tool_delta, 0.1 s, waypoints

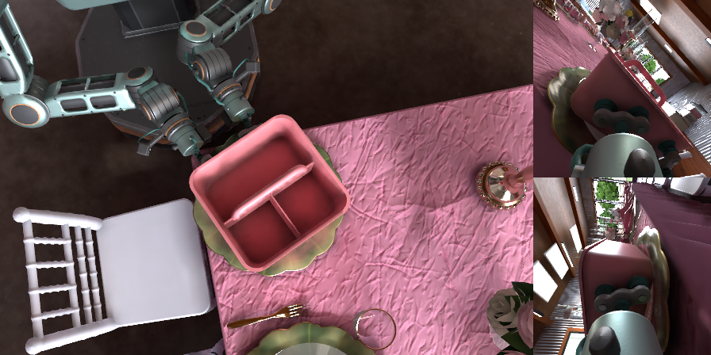R -119 964 211, 60 2 -80, -28 94 -19, 40. L -21 952 279, 52 0 -86, -71 -56 -43, 40. Camera 1582, 0 98 20, 100 0 0

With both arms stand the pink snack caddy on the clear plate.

R506506425501501500500 L503492424500499500500
